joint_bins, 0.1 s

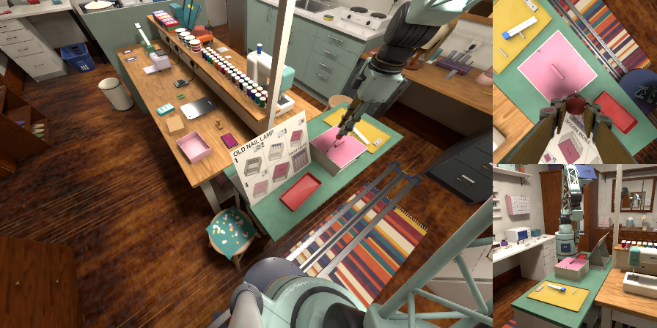R joints -12 27 112 0 41 87, 688 141 1076, 0 0 -100, -97 -26 0, 31. Torso joints 149. Base. Camera 41 245 1565, 48 27 -84, 50 -87 0

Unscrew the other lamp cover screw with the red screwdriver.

128 128 128 128 128 157 0 128 128 128 128
